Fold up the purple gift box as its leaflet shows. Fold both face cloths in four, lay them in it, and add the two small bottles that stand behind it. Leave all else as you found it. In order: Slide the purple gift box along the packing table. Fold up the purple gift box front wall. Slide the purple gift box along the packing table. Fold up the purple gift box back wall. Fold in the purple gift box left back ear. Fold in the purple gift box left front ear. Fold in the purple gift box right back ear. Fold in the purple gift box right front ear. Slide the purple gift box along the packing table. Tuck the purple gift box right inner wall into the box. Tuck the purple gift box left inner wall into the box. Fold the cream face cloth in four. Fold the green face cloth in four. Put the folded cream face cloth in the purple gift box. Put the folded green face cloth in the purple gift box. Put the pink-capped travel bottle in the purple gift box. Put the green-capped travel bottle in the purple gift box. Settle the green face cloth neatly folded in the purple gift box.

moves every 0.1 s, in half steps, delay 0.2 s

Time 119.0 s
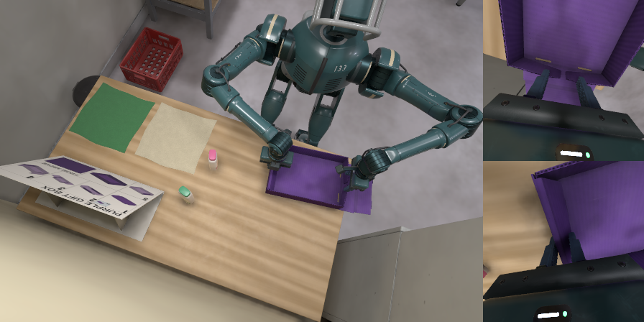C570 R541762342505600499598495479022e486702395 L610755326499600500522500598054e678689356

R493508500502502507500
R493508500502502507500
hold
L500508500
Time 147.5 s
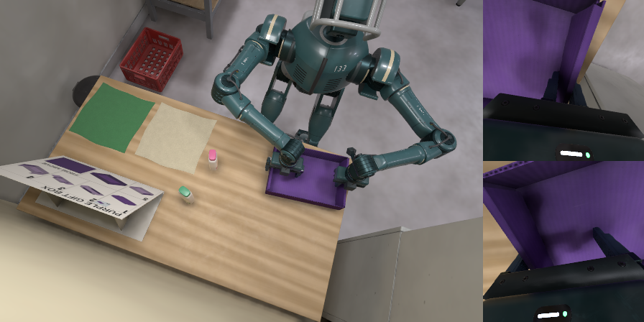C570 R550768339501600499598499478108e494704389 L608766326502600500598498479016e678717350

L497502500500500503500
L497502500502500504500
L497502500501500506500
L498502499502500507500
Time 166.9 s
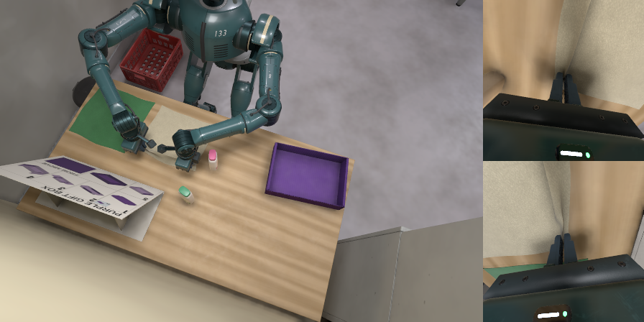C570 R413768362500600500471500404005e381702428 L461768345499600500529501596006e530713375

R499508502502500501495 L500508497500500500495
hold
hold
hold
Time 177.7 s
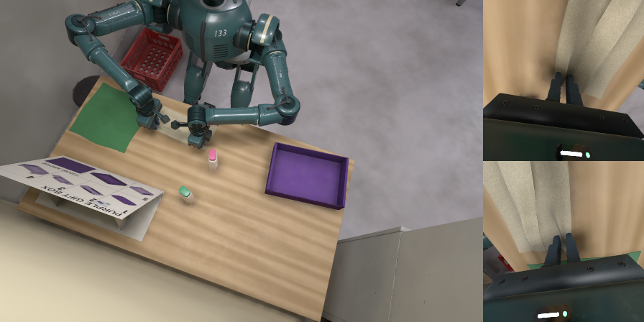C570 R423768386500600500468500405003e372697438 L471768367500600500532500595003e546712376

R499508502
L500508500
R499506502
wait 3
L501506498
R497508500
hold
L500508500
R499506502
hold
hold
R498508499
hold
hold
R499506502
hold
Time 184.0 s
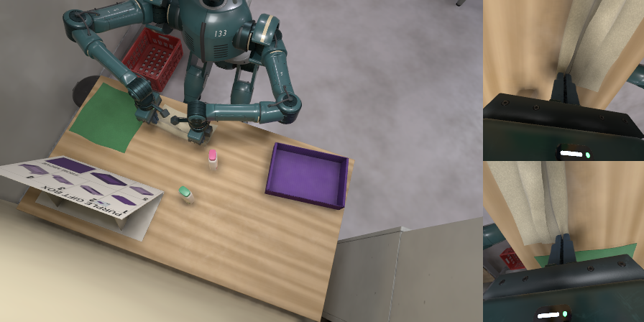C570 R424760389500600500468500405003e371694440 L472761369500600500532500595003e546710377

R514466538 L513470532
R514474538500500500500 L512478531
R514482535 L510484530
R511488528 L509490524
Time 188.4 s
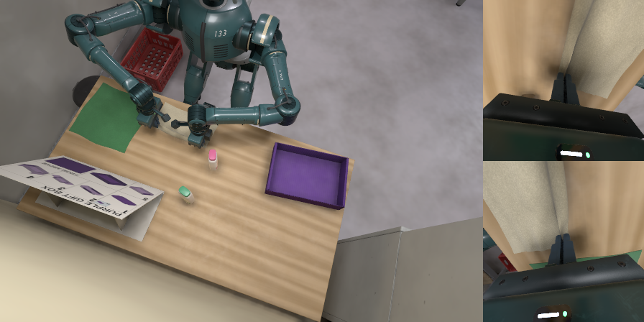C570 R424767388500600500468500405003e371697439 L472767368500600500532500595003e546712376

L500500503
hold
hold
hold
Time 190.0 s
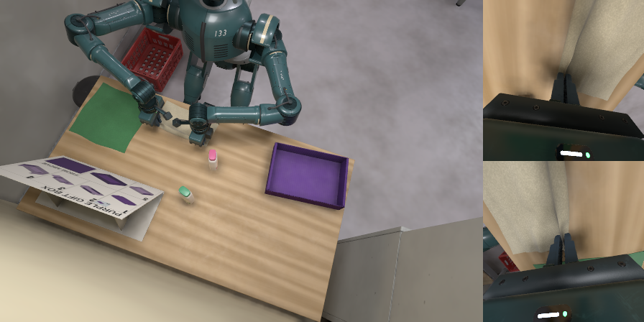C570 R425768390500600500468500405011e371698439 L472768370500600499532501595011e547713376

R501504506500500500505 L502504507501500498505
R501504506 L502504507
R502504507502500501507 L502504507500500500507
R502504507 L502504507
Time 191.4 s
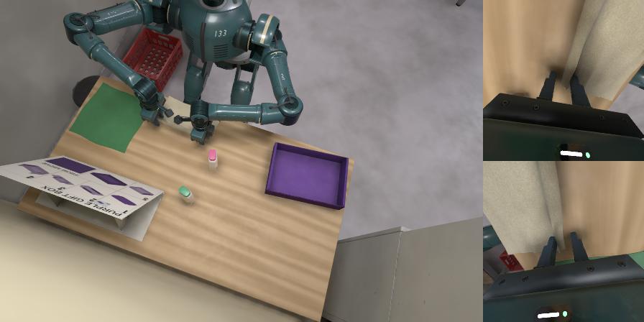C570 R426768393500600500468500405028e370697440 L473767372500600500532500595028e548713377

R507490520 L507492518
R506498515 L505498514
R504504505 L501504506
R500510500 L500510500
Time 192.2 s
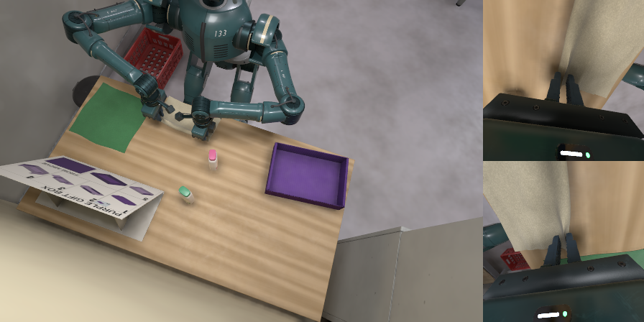C570 R427767396500600500468500405012e370697441 L474767375500600500532500595012e550713377

R500506500
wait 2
L500504500
R500506500501500498505 L500506500500500500505
R500506503 L500506503
R501506506500500500510 L502506504501500498509
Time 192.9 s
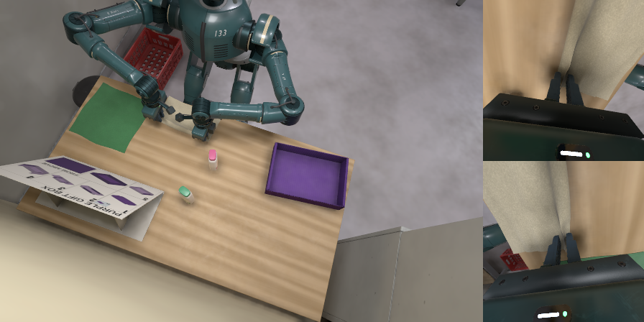C570 R427768396500600500468500405012e370697441 L474768375500600500532500595012e550713377

R502506507 L504506505
R501506506500502500512 L502506507500500500505
R501506506 L502506507
R502506507500500500505 L502506504500500500505
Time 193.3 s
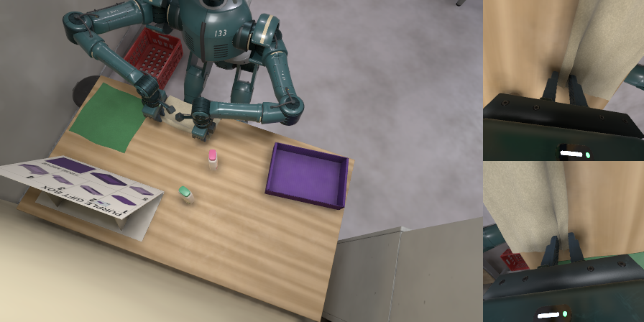C570 R427768396500600500468500405026e369697441 L475768376500600500532500595026e550713377

R502506507 L504506505
R502506507500500500506 L502506507500500500506
R501506506 L502506507
R501506506 L502506507
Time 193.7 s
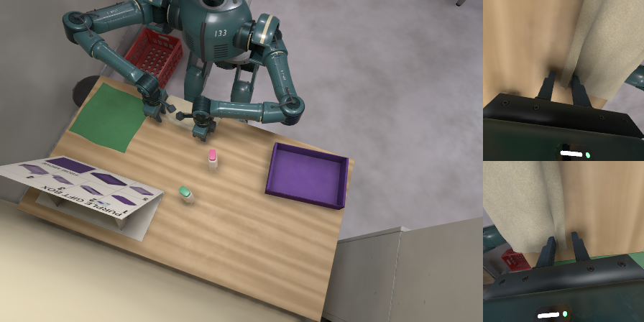C570 R428768397500600500467500405031e369697441 L475768377500600500532500595031e550713377

hold
hold
R499506502
hold
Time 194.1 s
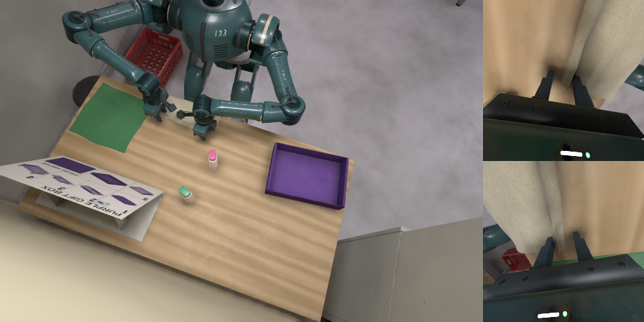C570 R428768398500600500467500405037e369697441 L475768378500600500532500595037e550713377

L500506500
R496506495 L499506494
R494506488 L496506489
R490506480 L493506482
R488506473 L490506477
R486504469 L489506474
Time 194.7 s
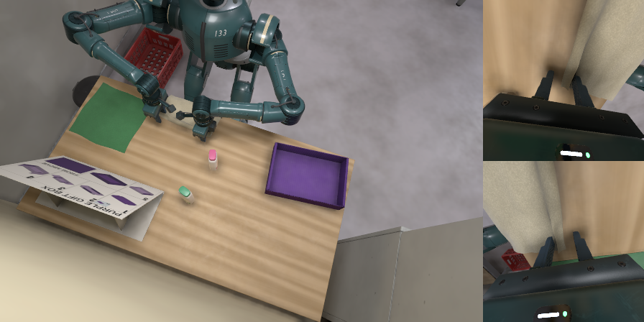C570 R427768397500600500467500406038e369697441 L475768377500600500532500595037e550713377

R486504469 L489506474
R487504470 L489506474
R488504469 L489506474
R487504468 L489506474
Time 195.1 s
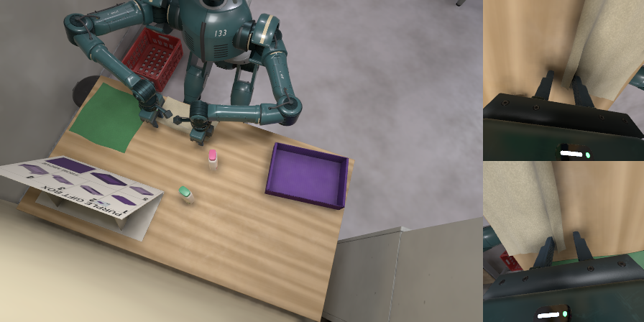C570 R425768391500600501467500406037e370698440 L473768372500600501532499595037e548714377

R486504469 L491506476
R488504473 L491506478
R490504477 L492506481
R492504481 L492506484
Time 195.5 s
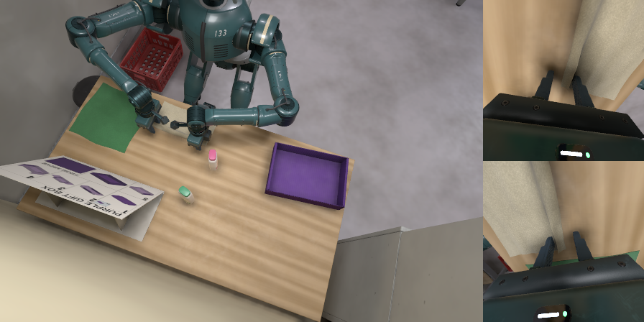C570 R422768384500600500467500406037e372700437 L470768367500600501532500595037e545714376

R492504487e504496498 L494506488
R496504492
hold
hold
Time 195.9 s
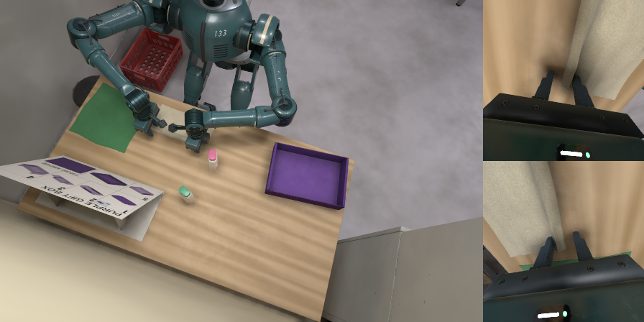C570 R421768382500600500467500406037e372699437 L469768364500600500532500595037e543714376

hold
R500484500 L501486498
R496464502 L497464500
R481444508 L481444508
R462436517498500499503 L461436516500500500503
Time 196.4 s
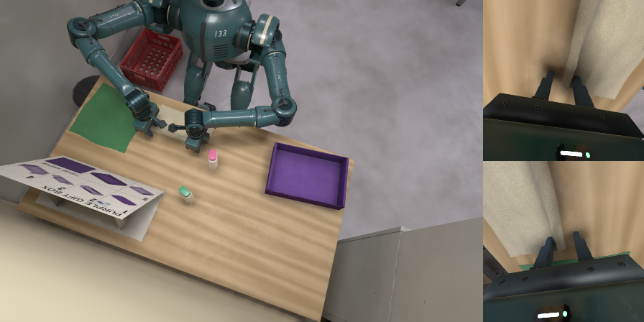C570 R421766381500600500467500406037e372698437 L469766364500600500532500595037e543712376

R436450525 L437450520
R421470528500500500504 L421468525
R412480531 L413478529
R413480529e464500558 L413480529500500500504
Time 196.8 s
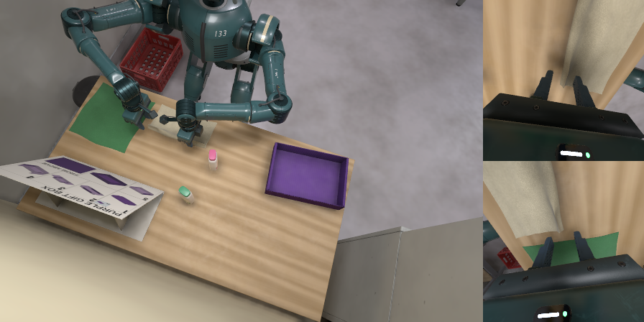C570 R411755386500600499467500406043e365695447 L460755368500600500532500595040e531707376

R421482528e472500551 L421482525
R432484524e477500548 L432484521
R448488519 L450488517
R466492512500500500503 L466492512
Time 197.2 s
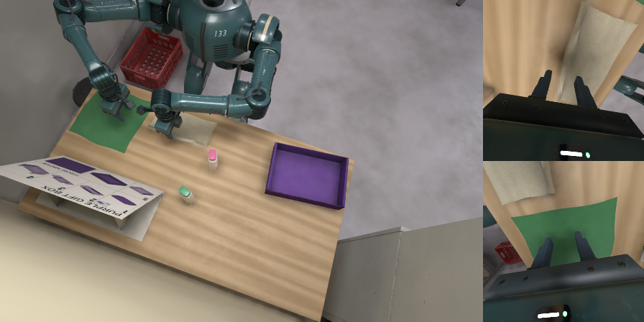C570 R395751391500600500467500406043e359695457 L444751373500600500532499595044e518705378

R482496507 L482496504
L494500501
hold
hold
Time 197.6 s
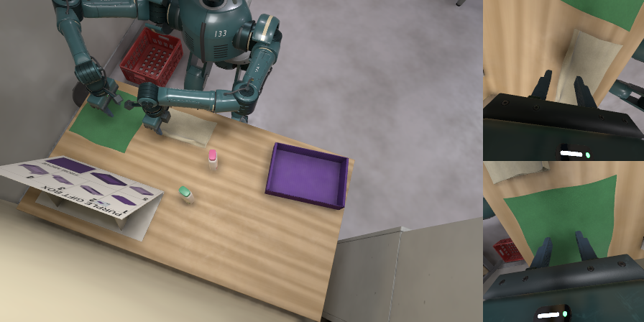C570 R387749394500600500467500406046e357696463 L435749375500600500532500595044e510704381

hold
hold
B500498500
B500494500
B500487500
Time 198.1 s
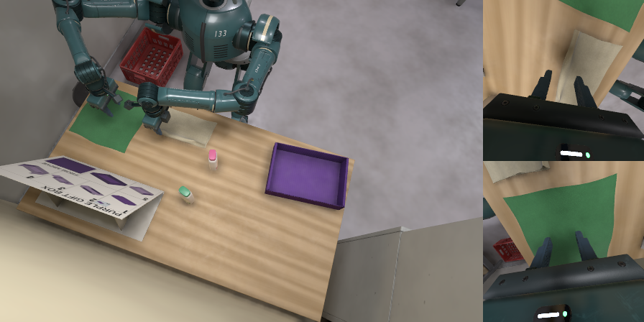C570 R387749394500600500467500406046e357696462 L436749375500600500532500595044e510704381

B500480500
B500474500
B500470500
B500467500
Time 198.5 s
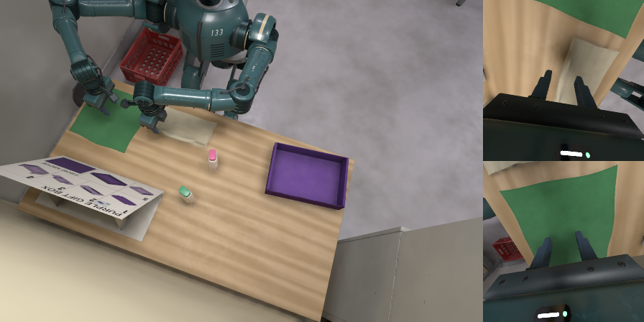C570 R381749396500600500467500406046e349696465 L430749377500600500532500595044e503704383

B500465500
B500465500
B500466500
B500469500
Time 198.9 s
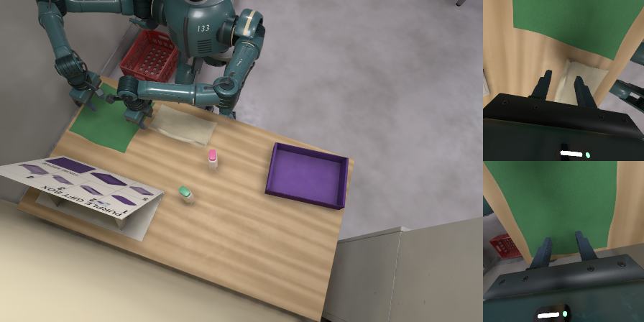C570 R370749400500600500467500406046e339696468 L418749381500600500532500595044e492704386

B500474500
B500479500
R501500498 B500485500
B500492500
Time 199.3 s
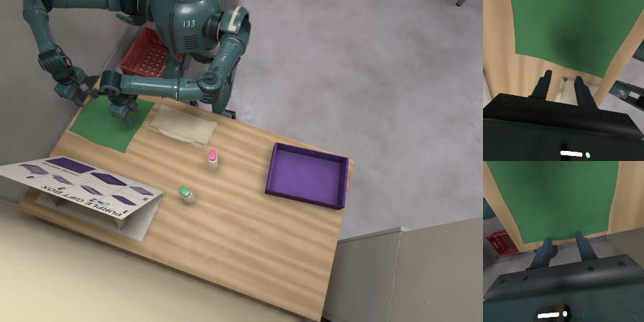C570 R357749404500600500467500406046e327696473 L405749386500600500532500595044e480704391

hold
hold
hold
hold
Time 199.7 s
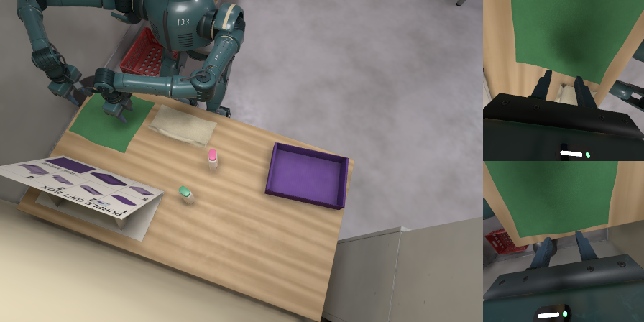C570 R353749405500600500467500406046e323696474 L402749387500600500532500595044e476704392

hold
R500514500 L500514500
R500530503500502500500 L500530500500502500500
R500548503 L498548499
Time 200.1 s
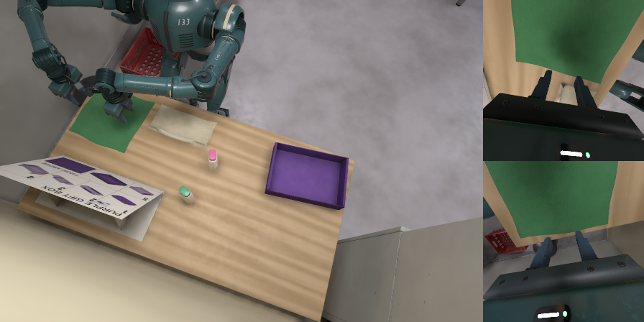C570 R353749405500600500467500406046e323696474 L402749387500600500532500595044e476704392

R500558503500502500500 L497556500500504500500
R499558504500504500500 L498558499
R501550506 L498550499500502500500
R502538504500502500500 L500540500500502500500
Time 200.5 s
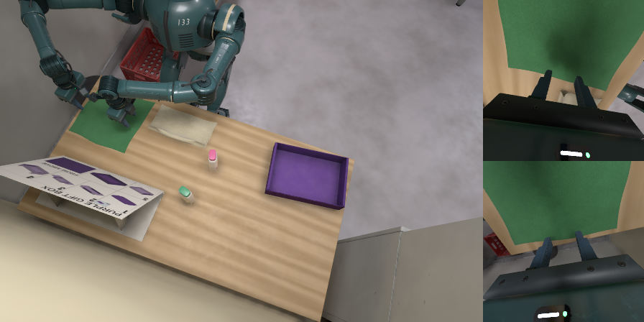C570 R353760406500600500466500406046e322699474 L401759387500600500534500594044e476708391

R500528500 L499526502
R500514500 L500514500
L500504500
hold
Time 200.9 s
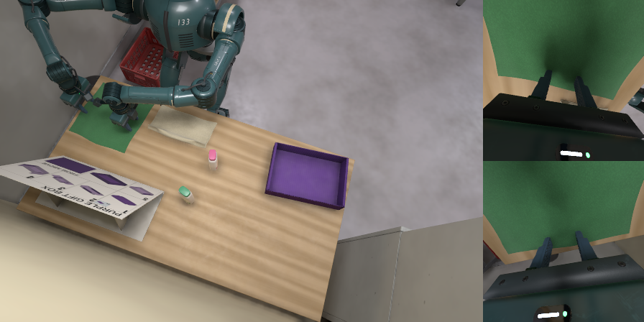C570 R354767407500600500465500406046e321703473 L401767387500600500535500594044e476713391

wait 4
L501498498
hold
hold
hold
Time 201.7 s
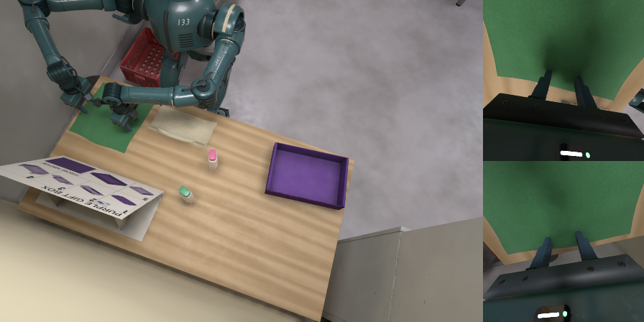C570 R354767407500600500465500406046e321703474 L401767387500600500535500594044e476713391

R500502500 L500502500
R500504500 L500506500
R500506500 L500508500
R500508500 L500508500
R500508500 L500506500
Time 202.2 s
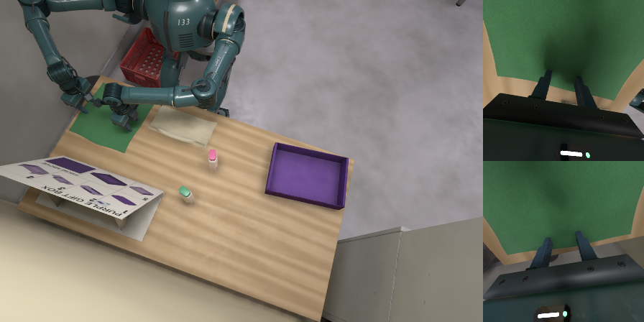C570 R354768407500600500465500406046e321703474 L401768387500600500535500594044e476713391

R500510500500500500497 L500508500
R500508500
R500508500500500500490
hold
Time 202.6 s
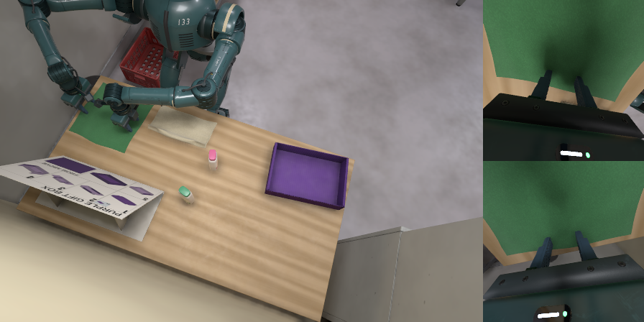C570 R354768407500600500465500406043e321703473 L401768387500600500535500594044e476713391

R498508499500500500509
R498506499500500500504 L500508500500500500495
hold
R500508500
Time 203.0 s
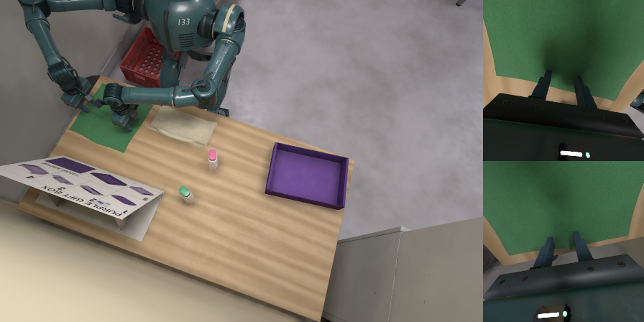C570 R354768407500600500465500406040e321703473 L401768387500600500535500594043e476714391

L500506500
R500506500500500500494 L500506500500500500494
hold
L501508498
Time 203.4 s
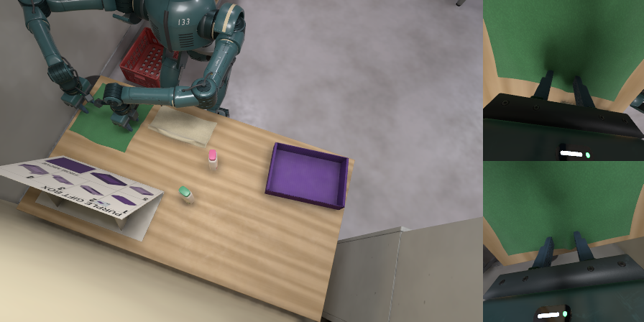C570 R354768407500600500465500406035e321703473 L401768387500600500535500594035e476714391

R500508500
R500508500500500500495 L500508500500500500495
hold
hold
hold
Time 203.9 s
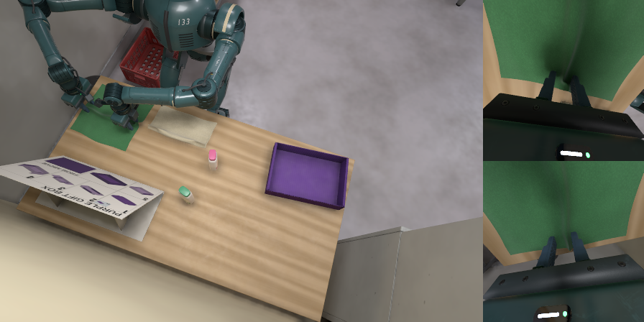C570 R354768407499600500465500406029e321703473 L401768387500600500535500594029e476714391

R498506499500500500495 L500506497500500500495
hold
L500508500
R500508500 L500508500
R500508500498500499495 L500508500501500498495
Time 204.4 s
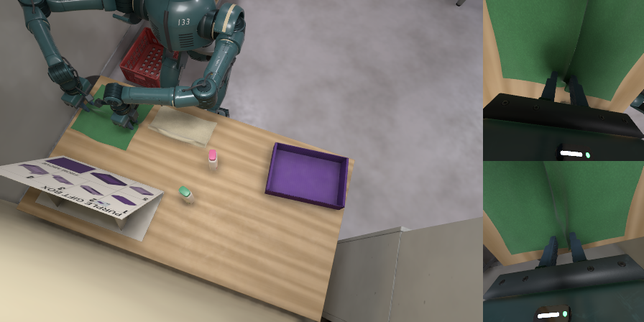C570 R354768407499600500465500406024e321703473 L401768387500600500535500594024e476714391

hold
R497508500501500498500 L501508498500500500500
hold
R498508499500500500494 L500508500500500500495
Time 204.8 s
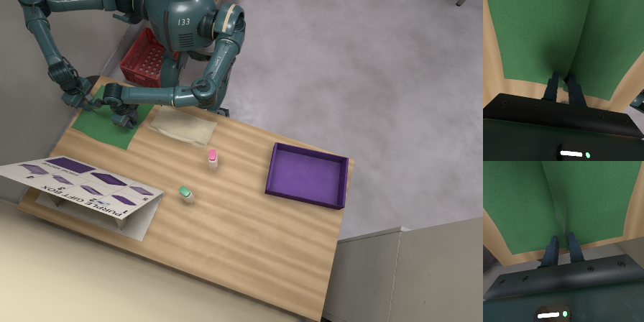C570 R354768407500600500465500406019e321703473 L401768387500600500535500594019e476714391

hold
hold
R499506502
R499506502500500500493 L501506498500500500493
R500508500500500500493 L501508498500500500493
